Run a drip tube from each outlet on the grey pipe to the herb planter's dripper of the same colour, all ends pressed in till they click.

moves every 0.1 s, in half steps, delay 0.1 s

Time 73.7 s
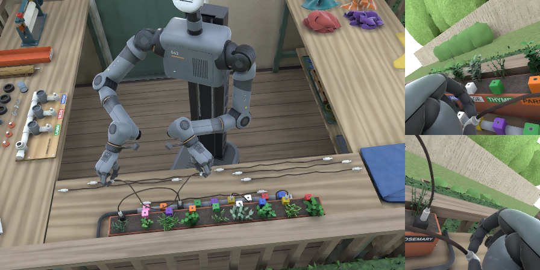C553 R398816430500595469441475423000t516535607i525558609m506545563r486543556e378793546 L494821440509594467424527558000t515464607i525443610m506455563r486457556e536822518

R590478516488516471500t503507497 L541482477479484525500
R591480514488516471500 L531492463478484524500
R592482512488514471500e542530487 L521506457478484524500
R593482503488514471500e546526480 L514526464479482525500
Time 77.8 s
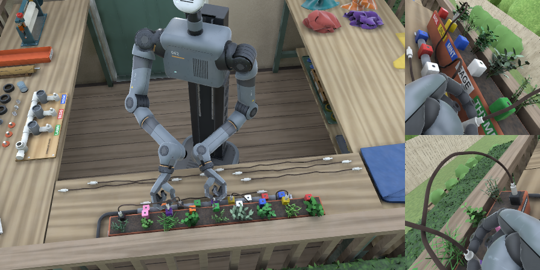C553 R456821402544553427411521460000t517535607i525558609m506545563r486543556e416803525 L503841418476533409403482519000t517465607i525443610m506455563r486457556e545825534

Lt501490495i499511492e483500515
Lt501491496i499510493
L501502498t502493497i500508494
hold
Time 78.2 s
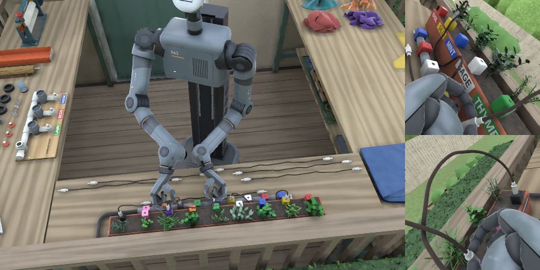C553 R456822401544553427411521460000t517535607i525558609m506545563r486543556e416803525 L503842418476532408403483520000t516465607i525443609m506455563r486457556e539825538

hold
L499500502
L497498501
hold
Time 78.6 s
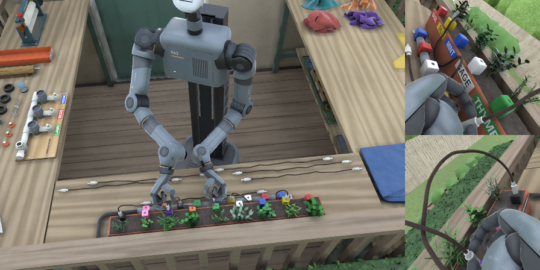C553 R456822402544553427411521460000t517535607i525558609m506545563r486543556e416803525 L503842418476532408403483520000t516465607i525443609m506455563r486457556e539825538

hold
hold
R500502500 L502504501
R503504499
R503504499 L502506501
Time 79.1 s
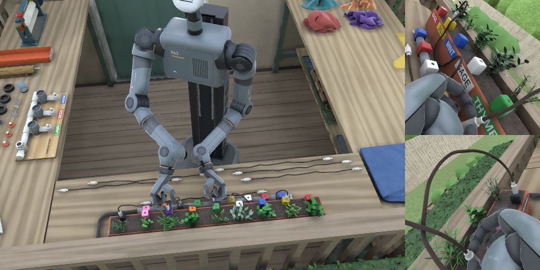C553 R456822401544553427411521460000t517535607i525558609m506545563r486543556e416803525 L503842418476532408403483520000t516465607i525443609m506455563r486457556e539825538

L500508500e492502509
L500510500e484502513
L501510503e483500515
L501508506t502492496i499509494e491500513
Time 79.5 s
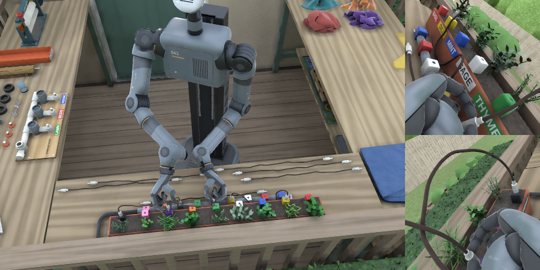C553 R457822401544553427411521460000t517535607i525558609m506545563r486543556e417803525 L503843418476532408403483520000t516465607i525443609m506455563r486457556e537826539

L503506507t502493497i500508495e500500512
L505504508t502492496i500509494
L506504509t502490496i499511493
R499504502 L505504510t502488494i499512492
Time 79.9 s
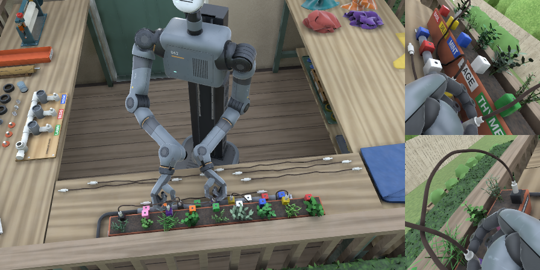C553 R456822401544553427411521460000t517535607i525558609m506545563r486543556e417803525 L503843419476532408403483520000t517465607i525443609m506455563r486457556e536826542

R499506502 Lt503485493i499514491
R500508500 L502504504t503484492i499515490e496500509
R502512501 L502506501t503488494i499512492e488500511
R502516501 L502510501t503492497i500508495m500500499r500500499e480498516
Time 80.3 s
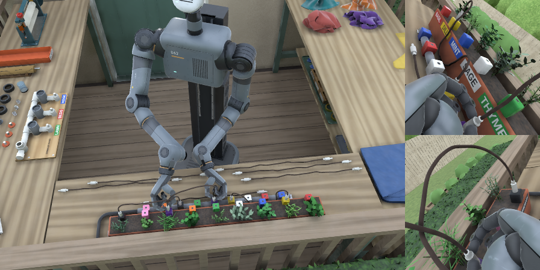C553 R456823401544553427411521460000t517535607i525558609m506545563r486543556e417803525 L504844420476531408403483520000t516465607i525443609m506455563r486457556e536826543

R499518502 L502512501t503490496i499510494e475498517
R500512500 Lt503488494i499511492m500501500e483498511
L500506500i499510493
Lt502490495i499509494
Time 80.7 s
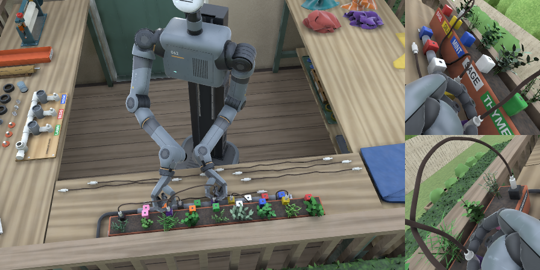C553 R456826402544552427411521460000t517535607i525557609m506545563r486543556e417804525 L504845421476532408403483520000t516466608i525443609m506455563r486457556e532825546

L500502500t502491496m500499500
Lt503489495i499510494r500500501
Rt502505498i499493495 L500502500t502492496i499508495
R500504500t501502499i500497498 Lt501497499i500503499m500501500r500500501e494500506
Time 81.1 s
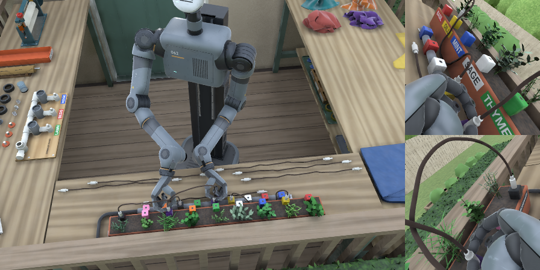C553 R456826402544553427411521460000t517535607i525557609m506545563r486543556e417804525 L504845421476532408403483520000t516466608i525443609m506455563r486457556e532825546

Rt500499500i500501500 L500504500t500501500i500499500r500500499
R500504500t500499500i500502500 Lt500502500r500500499e491498506
Rt500498500i500502500 Lt500503500i500498500
R501498498502500497500t500497500i500502500 L501498498505500503500t500503500i500497500
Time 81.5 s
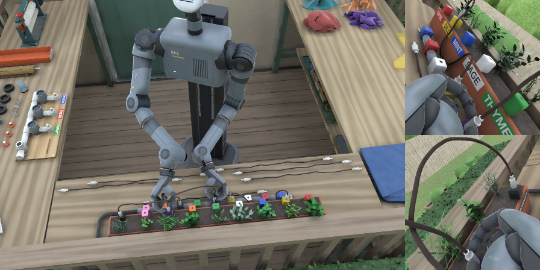C553 R456826402544553427411520460002t517533607i525559609m506545563r486543556e417804525 L504845421476531408403483520002t516467608i525442609m506456563r486457556e531825547

R501492498504500493500t500496500i500504500 L499492497513500506500t500504500i500495500e494500498
R500484500508500488500m500499502r500499502 L498482499523500508500t500502500m500500502r500501502e498500489
R500482500512500486500m500499506r500498506 L500476500530500510500m500500506r500501505e500502478
R500488500m500498507r500497506 L498484499520500506500t501500500m500499507r500500506e499502483
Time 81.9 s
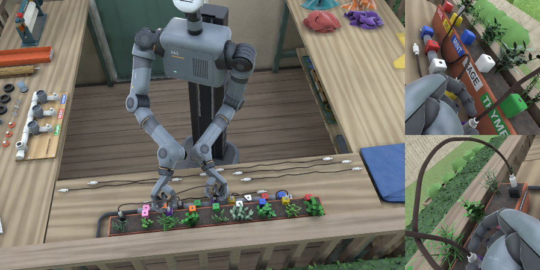C553 R456823402548553430412528461007t517530607i525563609m506544564r486542557e417803525 L504843421474541413404476517007t516470608i525437609m506456564r486458557e530825546

Rm500499507r500498506 Lm500500506r500500506
R500502500m500500506r500499505 L500502500503500499500m500500506r500501505
Rr500500504 Lr500501504
Lm500500503r500502503
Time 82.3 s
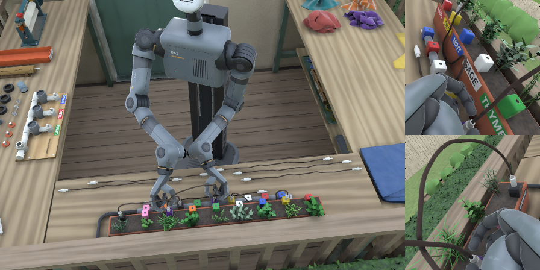C553 R457822401549553431413531462007t517529607i525563609m506543573r487540565e417803524 L504842421473547416405473516008t517471608i525437609m506456572r487459564e530825544

Lm500500502r500501502
R500502500501500498500
hold
L500504500
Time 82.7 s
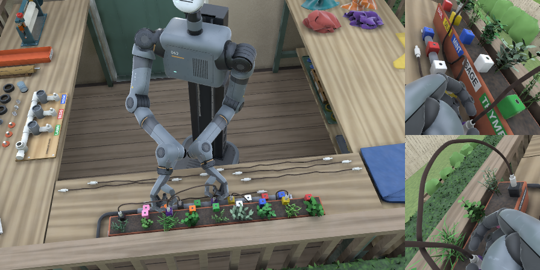C553 R457822402549553431413531462008t517529607i525563609m506544574r487540566e417803524 L504842421473547416405473516008t517471608i525437609m506456575r487460566e530825544

hold
L502502501
hold
hold
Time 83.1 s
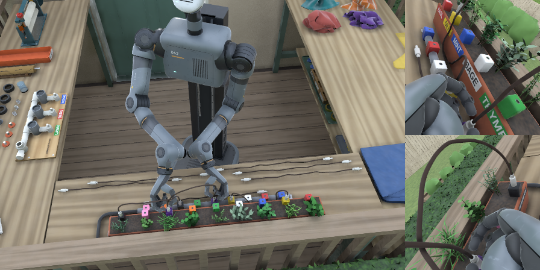C553 R457822402549553431413531462008t517529607i525563609m506544574r487540566e417803524 L504842421473547416405473516008t517471608i525437609m506456575r487460566e530825544

Rt500505501i499495500 L500500500t500495500i499505500e509500497
Le514502493
Rt500504500i499495500 L500502500i499505500e517502492
R499504502t500503500i499494500 L500504500t500498500i499505500e517502492
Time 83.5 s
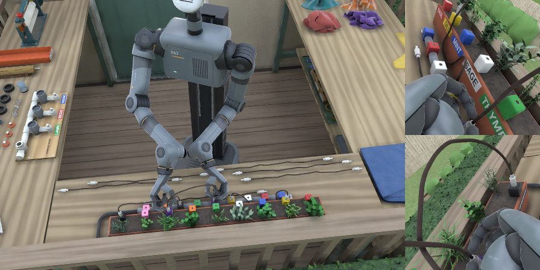C553 R457822402549553431413531462002t517533608i525559609m506544574r487540566e417802524 L504842421473546416405473516001t517467608i525441609m506456575r487460566e531825543

Ri499495500 L500504500t500498500i499505500e518500490
Rt500502500i499494500 Lt500498500i499505500e518500490
Rt500499499i500499499 Lt500501499i500501499
R500504500t501505497i499495496m500500499r500500499 L500504500t501495497i500505496m500500498r500500499e515500491
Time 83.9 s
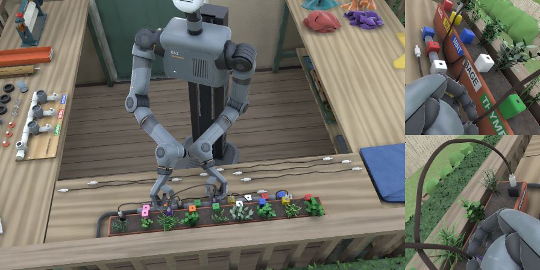C553 R456822402549553431413531462000t517535608i525554610m506544574r487540566e417803524 L504842421473546416405473516000t517466608i525446610m506456575r487460566e535826541

R500508500t502512494i499488492m500500497r500500497 L500508500t502487494i499512492m500500497r500500497
R500512500t502514494i499486492 L502512501t503484492i499515491
R499520502t502512495i499488493m500500497r500500497 L503518502m500500497r500500497
R497528501t503514493i499487491m500500497r500500497 L503528502t503484492m500500497r500500497
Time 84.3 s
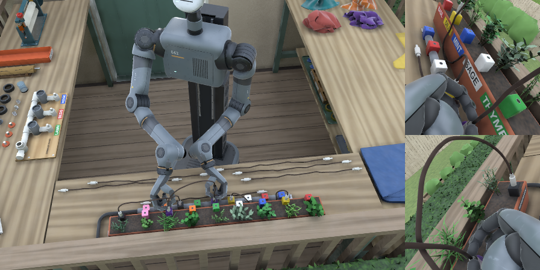C553 R456822402549553431413531462000t517535607i524553610m506544572r487540564e417803524 L504842421473546415405473516000t517465608i524447609m506456572r487460564e537825540

R494540501t503515493i499485490m500500497r500500497 L506538502m500500497
R494548501t503516492i499485490m500500497r500500497 L506546502503500499500t503483492m500500497r500500497
R493548503m500500497r500500497 L505546503
R495548504m500500497 Lm500500497r500499497
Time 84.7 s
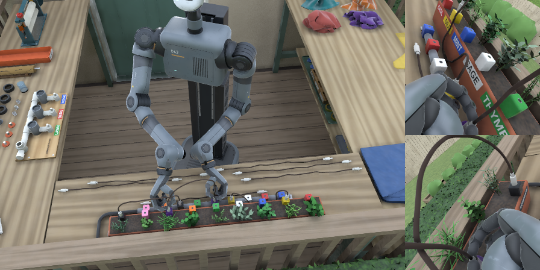C553 R456823401550551430413531461000t516535608i524553609m506544568r487540560e417803525 L504843421472544414405473517000t517466608i524448609m506456568r487460560e538825540

hold
Rm500500497r500501498 Lm500500497r500499498
hold
R496542502t503513494i499488493m500501498r500501499 L505540503t502486494i499511493m500499498r500499499
R496528502t502511495i499491495r500502499e493502503 L503528502t502489495i499509495m500499498r500499499
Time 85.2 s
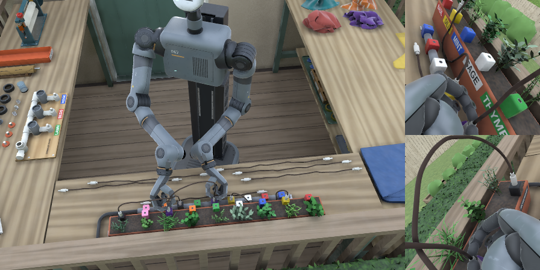C553 R456823401550551430413531460000t516535608i524553609m506544564r487541557e417803525 L504843421472544415405473517000t517466608i524448609m506456565r487458557e538825540

R499516502506502502500t502509496i499492496e493500500 L502516501t502491496i500507496r500499499
R499506502t502508497i499493497 L499508502t501492497i499506497
R499500502t502507497i500494497 L499502502t501493497i499505497
R501498503t502506497 L499500502
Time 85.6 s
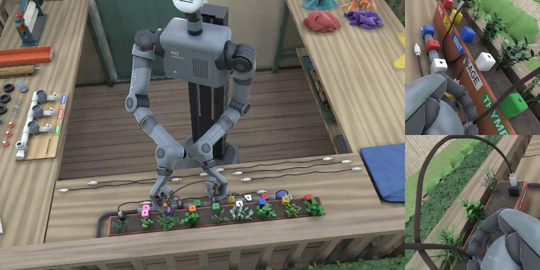C553 R456823401549553431413531462000t516535608i524553609m506545563r486543556e417803524 L504843421473546416405473516000t517466608i524448609m506455563r486457556e537826540

R501496503i500495497 L497498501t502494498i500504498m500500501
R501494503t502505498m500500501r500500501 L499494502r500500501
R502492501m500500502r500499502 L499494502t502495498i500504498m500501502
Lm500501502r500501502
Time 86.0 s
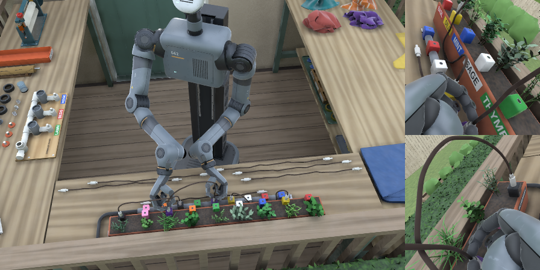C553 R456823401549554431413531462000t516535608i524553610m506545564r486543557e417803524 L504842421473547416405473516000t516465608i524447609m506455564r486457557e537826540

Ri500495498m500500502r500499502
Lm500500502r500501502
Rm500500502 Lt501497499i500503498
Rr500500501 Lm500500502
Li500504498r500500501
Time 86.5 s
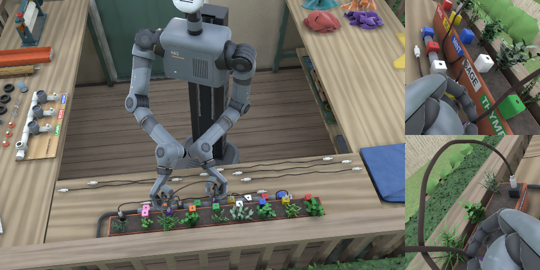C553 R456822401549553431413531462000t516536608i524552610m506545567r487542559e417802524 L504842421473546416405473516000t517464608i524447609m506456567r487459559e537826540

R499502502t501503499i500497498m500499501r500500501 Li500503499r500500501
R498502503t501499499i500503499m500499504r500499503 L501500503t500501499i500497499m500501503r500501503
R497502505t501495499i501509499m500500506r500499505 Lt501505500i501492500m500500506r500501505
R497502505t501493500i501510499m500500506r500499506 L501500506t501507500i501490499m500500506r500500506
R495504508t500494500i501508500m500500504 L503500509i501492500m500500505r500500504
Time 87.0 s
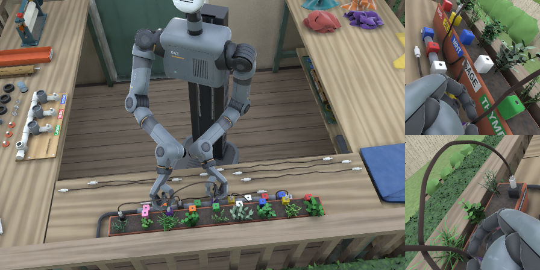C553 R456821402549553431413531462001t517534607i525558609m506544572r487541563e416802524 L504841421473546416405473516001t517467607i525442609m506456572r487460563e537826540

R490504512 L505500515t500503500
R485502519t500499500m500500501 L507496522m500500501e520498513
R483500527 L510492528e537498510
R480500530 L513492532e537498512
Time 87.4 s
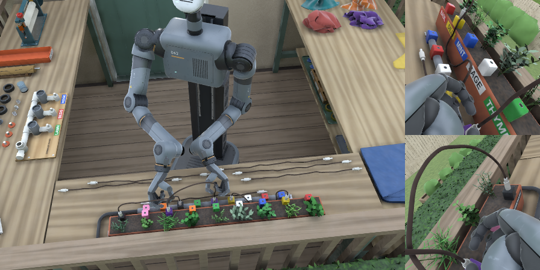C553 R454821405549553431413531462008t517529607i525564609m506544575r487540566e414804526 L505840425473546416405473516008t518471608i526436609m506456575r487459566e539826543

R478502531 L514490533e526498522
R485502523 L510492525
R492502512 L504498512
hold
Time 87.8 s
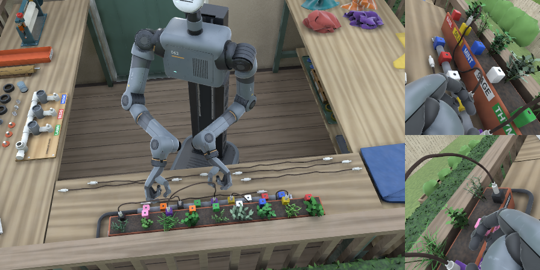C553 R450821411549553431413531462008t517529608i525564609m506544575r487540566e410807532 L507838431473546416405473516008t518471607i526436609m506456575r487459566e544825546

hold
hold
hold
R497502508t500497500i500502500 L502502508t499503500i500497500
